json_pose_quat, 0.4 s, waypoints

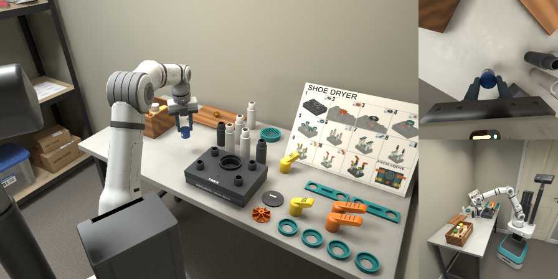R 453 -415 117, 1 -1 -100, -41 -91 0, 37. Base. Camera -489 60 752, 71 -44 -55, -55 -83 -4
{"arm": {"position": [0.453, -0.415, 0.117], "rotation": [0.002, 0.977, -0.211, 0.003], "gripper": 0.037}, "base": [0.000, 0.000, 0.000]}

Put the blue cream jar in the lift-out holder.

{"arm": {"gripper": 0.025}, "base": [0.004, 0.000, 0.000]}
